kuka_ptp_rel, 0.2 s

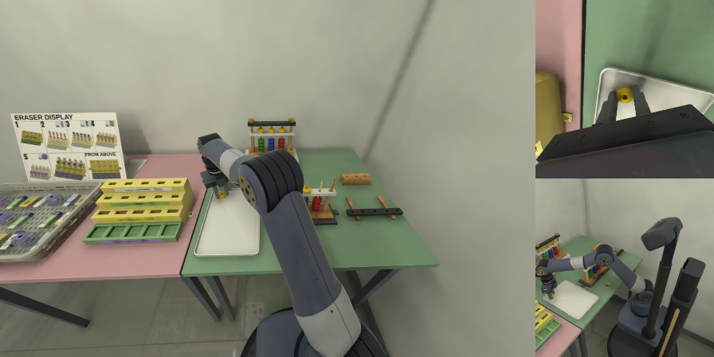R joints -33 48 51 0 81 3, 542 319 20, 0 0 -100, 50 -87 0, 28. Torso joints 304. Base. Camera 26 152 539, 76 -3 -65, -3 -100 0

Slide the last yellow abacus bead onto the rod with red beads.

PTP_REL {A1 -0.01, A2 -0.34, A3 -0.48, A4 0.00, A5 0.82, A6 0.01}
GRIP(24.7)
